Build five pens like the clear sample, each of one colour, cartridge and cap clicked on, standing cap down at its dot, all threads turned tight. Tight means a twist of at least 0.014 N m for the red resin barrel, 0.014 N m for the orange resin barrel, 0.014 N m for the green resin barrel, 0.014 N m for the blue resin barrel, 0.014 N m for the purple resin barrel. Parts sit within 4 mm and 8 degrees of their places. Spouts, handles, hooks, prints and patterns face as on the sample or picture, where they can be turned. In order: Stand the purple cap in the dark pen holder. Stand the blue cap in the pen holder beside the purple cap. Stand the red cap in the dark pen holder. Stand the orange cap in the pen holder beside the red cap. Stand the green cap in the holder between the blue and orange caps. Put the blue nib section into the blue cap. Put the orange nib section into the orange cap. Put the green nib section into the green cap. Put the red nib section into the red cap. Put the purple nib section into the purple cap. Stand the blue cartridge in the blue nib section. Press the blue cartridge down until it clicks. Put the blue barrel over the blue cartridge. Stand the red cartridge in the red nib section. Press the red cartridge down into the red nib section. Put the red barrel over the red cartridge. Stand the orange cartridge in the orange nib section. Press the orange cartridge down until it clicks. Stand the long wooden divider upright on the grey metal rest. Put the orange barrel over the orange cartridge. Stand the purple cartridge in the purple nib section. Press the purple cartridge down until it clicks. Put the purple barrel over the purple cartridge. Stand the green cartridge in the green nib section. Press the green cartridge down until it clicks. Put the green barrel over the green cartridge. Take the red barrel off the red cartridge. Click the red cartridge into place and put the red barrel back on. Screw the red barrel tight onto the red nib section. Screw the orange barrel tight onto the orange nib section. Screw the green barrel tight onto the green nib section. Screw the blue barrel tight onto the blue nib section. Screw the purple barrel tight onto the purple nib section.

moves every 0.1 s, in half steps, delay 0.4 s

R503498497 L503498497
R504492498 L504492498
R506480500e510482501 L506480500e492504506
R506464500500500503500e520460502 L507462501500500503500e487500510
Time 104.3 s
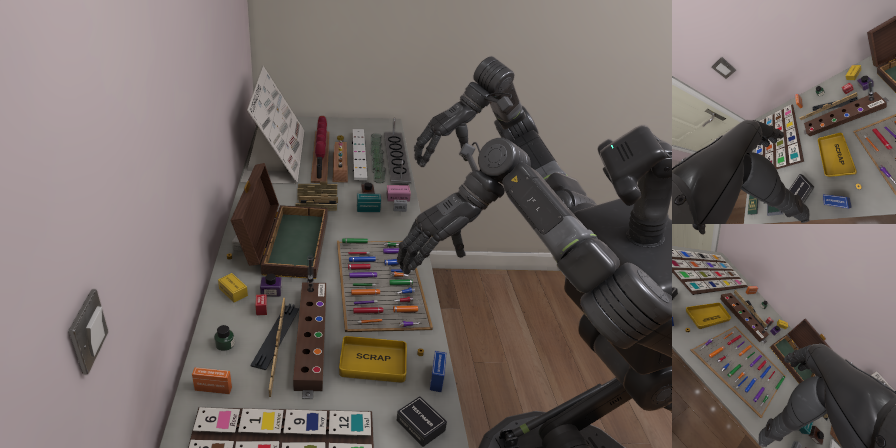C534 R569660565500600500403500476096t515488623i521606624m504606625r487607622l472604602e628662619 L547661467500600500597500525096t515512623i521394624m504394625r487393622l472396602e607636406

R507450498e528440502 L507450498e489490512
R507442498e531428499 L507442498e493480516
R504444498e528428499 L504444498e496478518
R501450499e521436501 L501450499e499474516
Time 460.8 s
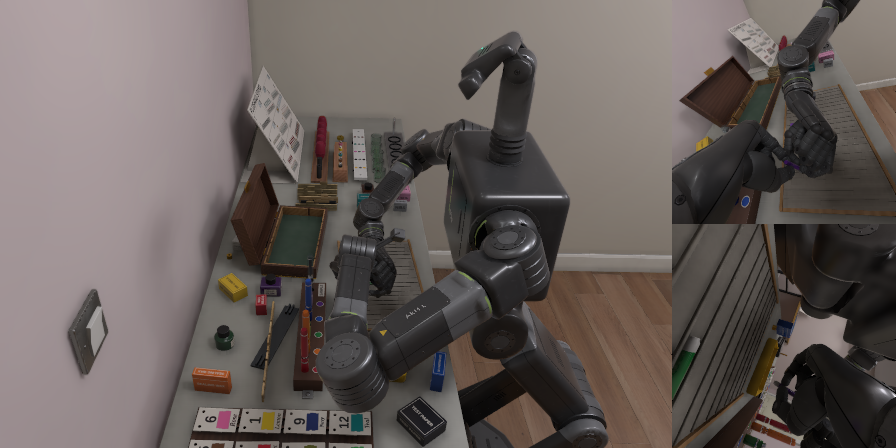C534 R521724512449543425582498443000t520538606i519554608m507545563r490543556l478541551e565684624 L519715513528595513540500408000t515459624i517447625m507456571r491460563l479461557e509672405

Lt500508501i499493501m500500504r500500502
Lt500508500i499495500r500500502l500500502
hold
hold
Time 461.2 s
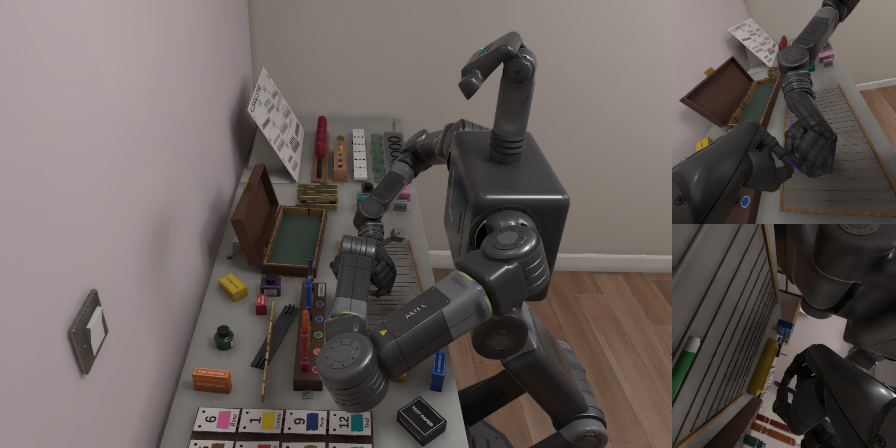C534 R521724512449543425582498443000t520538606i520554609m507545563r490543556l478541551e565684624 L519715513528595513540500408000t515462624i517444626m507456572r491460563l479461557e509672405

Lt501499500r499500501
L503498500
L504496501t500498500
Rt500509495i500491495 L504496501
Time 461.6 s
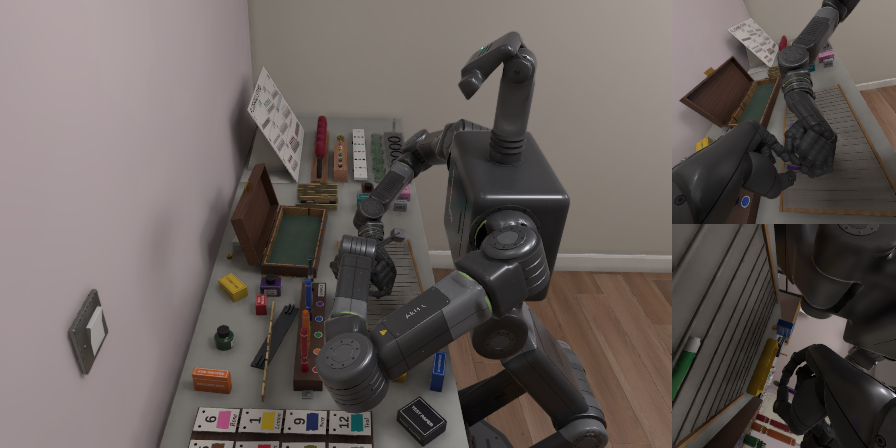C534 R521724512449543425582498443000t519538606i521554609m507545563r490543556l478541551e565684624 L519715513528595513540500408006t515470624i516440626m507456574r491460565l479461559e509672405

L503498500t500498500
hold
hold
Lt501500500i501506500
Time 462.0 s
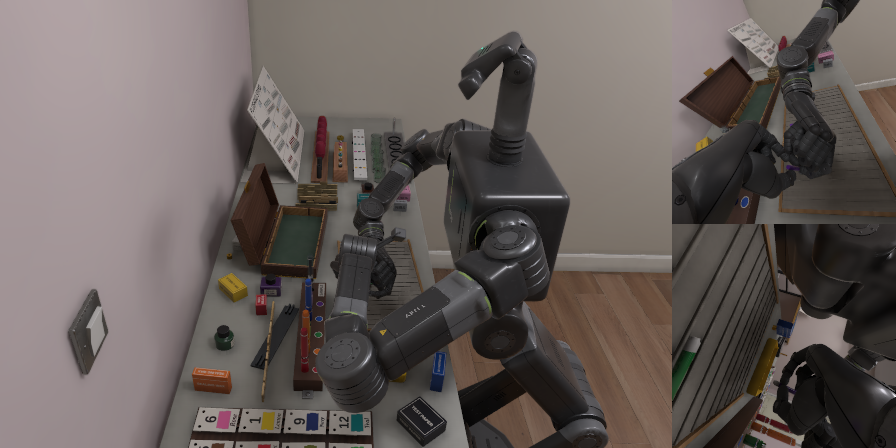C534 R521724512449543425582498443000t519538606i521554609m507545563r490543556l478541551e565684624 L520715513528595513540500408006t515469624i516440626m507456574r490460566l479461559e509672406

hold
Li501506500
Li500506500
Lt500494499i500504499m500500499
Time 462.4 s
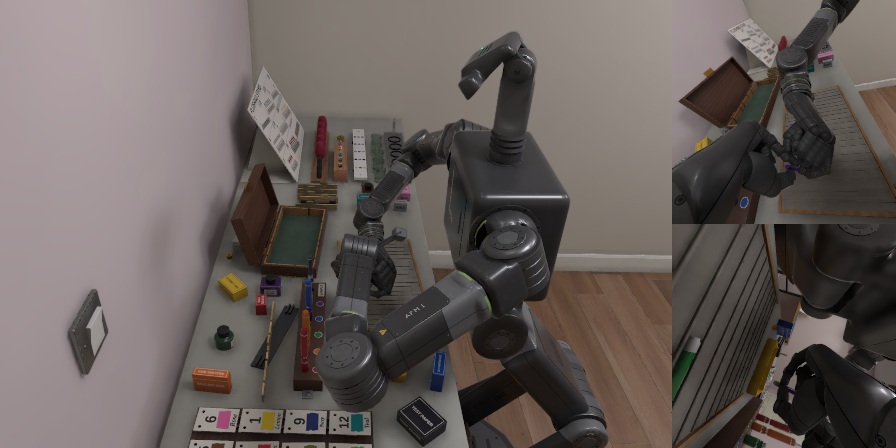C534 R521724512449542425582498443000t519538606i520554609m507545563r490543556l478541551e565684624 L520715513528595513540500408005t514468625i516440626m507456574r490460566l479461559e509672406

Lt501490498i501507497m500500497r500499497l500500498
Lt501490497i501506497r500500497l501500497
Lt501493498i501505498m500500497
Lm500500497r500500497l501499497
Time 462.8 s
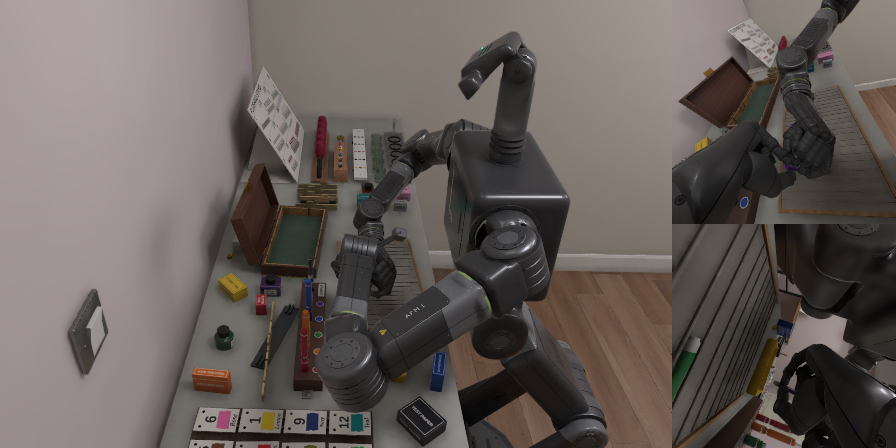C534 R521724512449543425582498443000t519538606i520554609m507545563r490543556l478541551e565684624 L520715513528595513540500408001t515468625i517448625m507456574r490460566l479461559e509672406

Lm500500497
Lm500500497r500500497l500500498
Lm500500497r500499498l500500498
Li501506498m500500497r500499498l500499498
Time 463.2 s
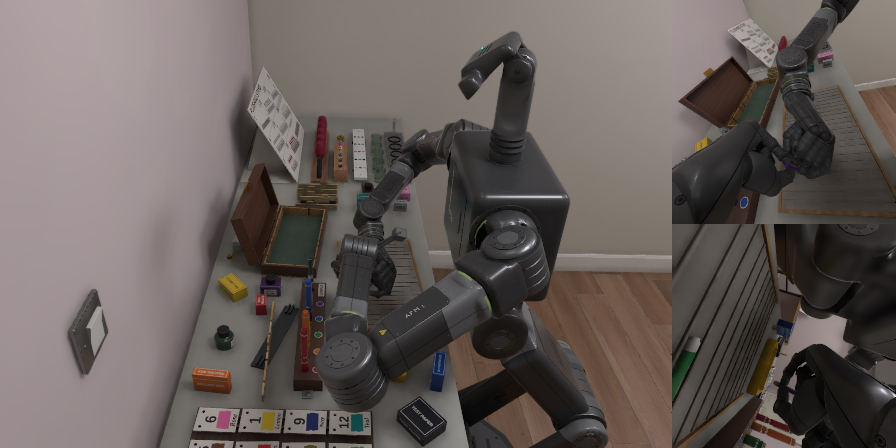C534 R521724512449542425582498443000t519538606i520554609m507545563r490543556l478541551e565684624 L520715513528595513540500408000t515465624i517448625m507456570r490460562l479461556e509672406

Lt501495499i501504499l500499499
Lt500498500i500501500m500500501r500500501l500500501
Lt500501500i500499500m500500502r500501501
Lt500501500i500499500
Lt500502500i500498500
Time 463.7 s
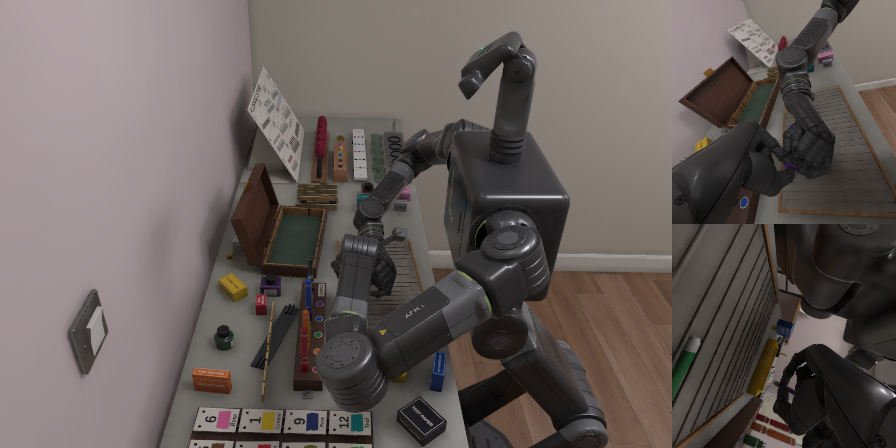C534 R521724512449543425582498443000t519538606i520554609m507545563r490543556l478541551e565684624 L520715513528595513540500408000t515465624i517448625m507456566r490459559l478459553e509672406

Lt500502500i499497500
hold
Lt501501499
Li500499500
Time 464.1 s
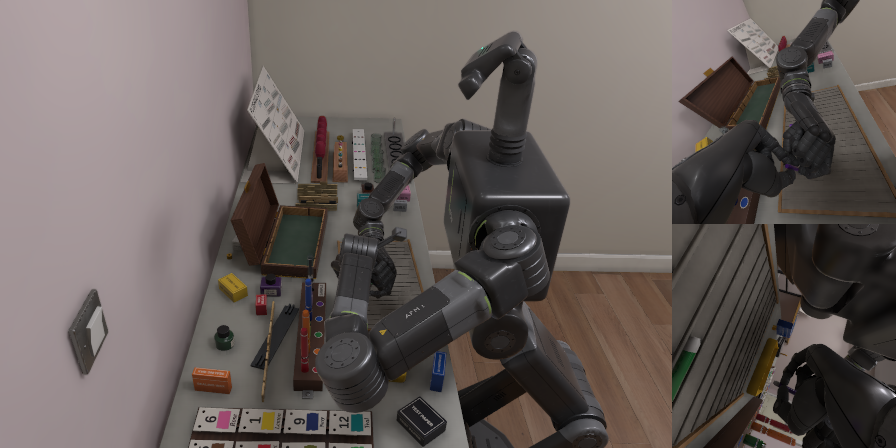C534 R521724512449543425582498443000t519538606i520554609m507545563r490543556l478541551e565684624 L520715513528595513540501408001t514468625i517447625m507456568r490460560l478460555e509672406

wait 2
L501498499
L503498500
Rt500508496i501491494
hold
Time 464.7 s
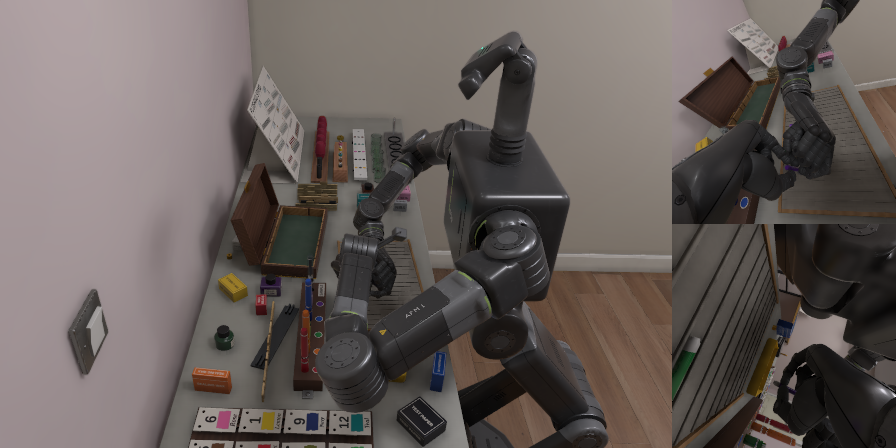C534 R521724512449543425582498443000t519538606i520554609m507545563r490543556l478541551e565684624 L520715513528595513540500408004t515470624i516445625m507456568r490460560l478460555e509672406

L501498499
Lt500498500
hold
Lt500499500i500503500m499501507r500500506l501501505
hold
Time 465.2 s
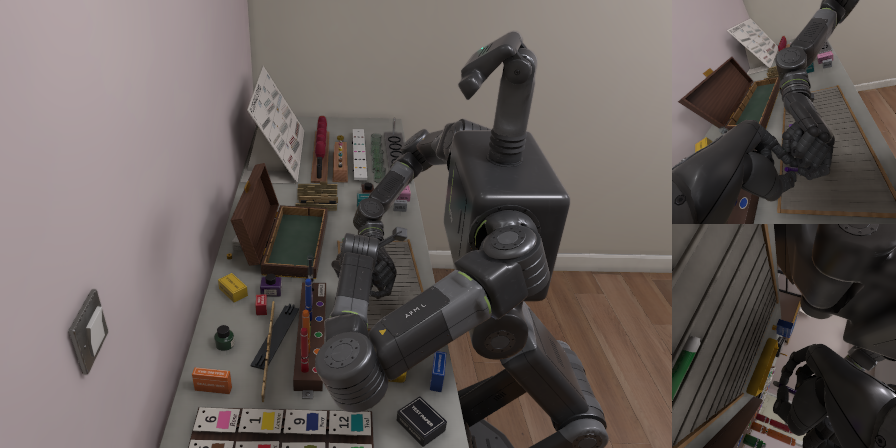C534 R521724512449542425582498443000t519538606i522554609m507545563r490543556l478541551e565684624 L520715513528595513540500408006t515471624i516445625m507456568r490460560l478460555e509672406

Li500504500
Lt501497500i500501500
Lt501492498i501504498m500499498r500499499l500500499
Lt501489498i501506497m501500497r500500497l500500497
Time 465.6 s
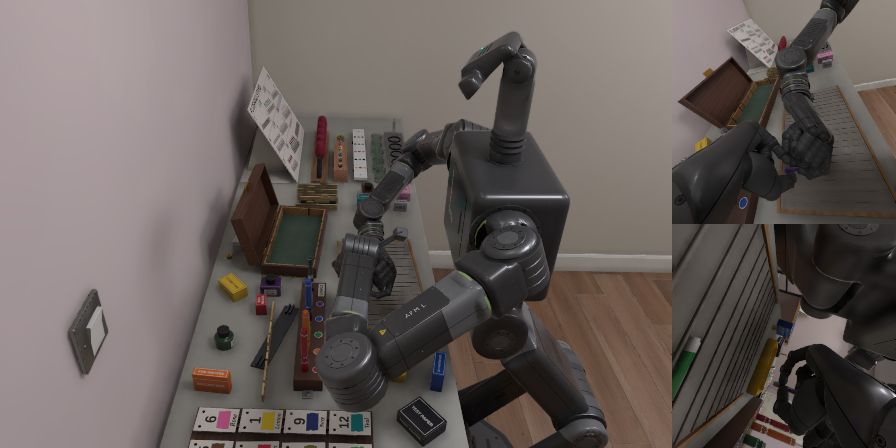C534 R521724512449542425582498443000t519538606i523554609m507545563r490543556l478541551e565684624 L520715513528595513540500408005t514472624i516445625m506457571r490460563l479461557e509672406

Lm501500497l501500497
Lt501491498m500500497r500500497
Rt501509495i498490493 Li501504499m500500497r500500497l501499497
Lm500500497
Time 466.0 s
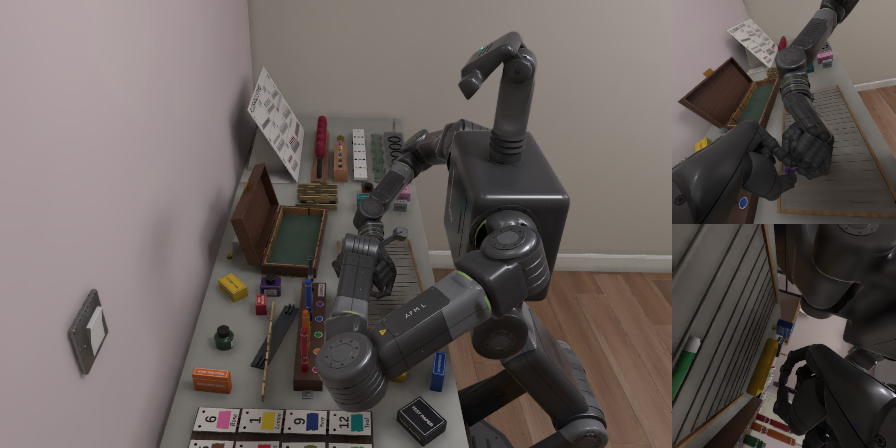C534 R521724512449542425582498443000t519538606i523554609m507545563r490543556l478541551e565684624 L520715513528595513540500408002t514470624i517450624m506456573r490460565l479461559e509672406

Lm500500497r500500497
Lt502493498m500500497r500500497l500500498
Lt501496499i500503499m500500497
Rt501507497i500492495 Lt501498500i499501500m500499498r499499499l500499499
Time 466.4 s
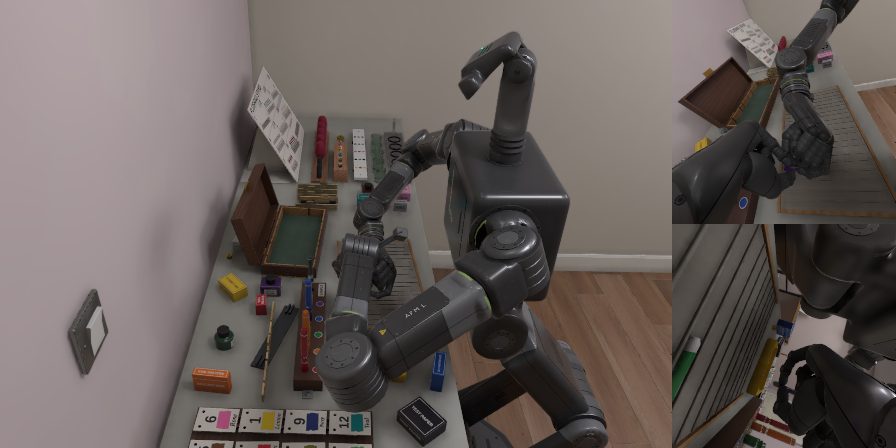C534 R521724512449542425582498443000t519538606i522554609m507545563r490543556l478541551e565684624 L520715513528595513540501408000t514468624i517450624m506456570r490460561l479460555e509672406

Rt501502499i500497499 Lm500499500r499498500l500499500
Rt500499500i500501500 Li500501499m500500501r500498501l500500501
Rt500499500 Lt501495499i500503499m500500502
Rt500498500i500503500
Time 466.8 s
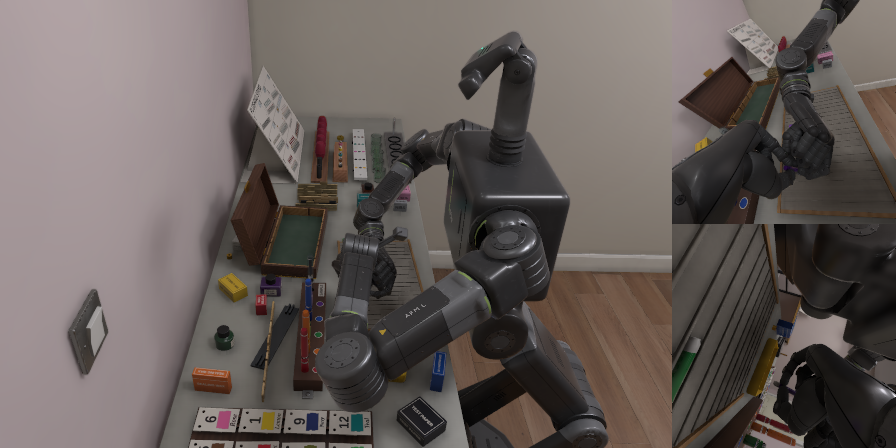C534 R522724512449543425582498443000t519538606i521554609m507545563r490543556l478541551e565684624 L520715513528595513540501408000t514468624i517450624m506456566r490460558l479460553e509672406

Rt500497500i500503500
Rt499493501i499508499m500499504r500499502l500499501 Li501504499r500501501l500500501
Rt499496500i498507499m500498507r500498506l501498505
Rm500498507r500499505l500499504
